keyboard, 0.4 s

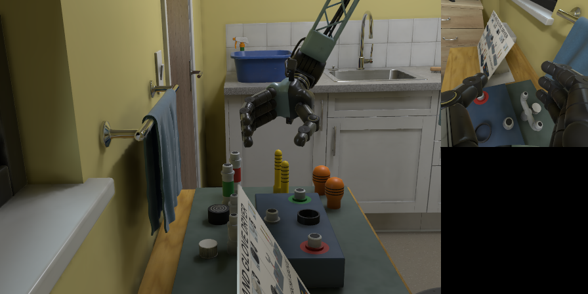R 106 273 983, -39 38 -84, -92 -9 39, 93, tips 0 -61 176, 30 55 178, 0 55 178, -30 55 178. Camera 577, -1 29 96, 100 3 0

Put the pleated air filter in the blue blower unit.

> a22 f40 s2 i11 q13 l4 x6 thumb 0 7 0 index 0 -1 0 middle 0 -1 0 ring 0 -1 0
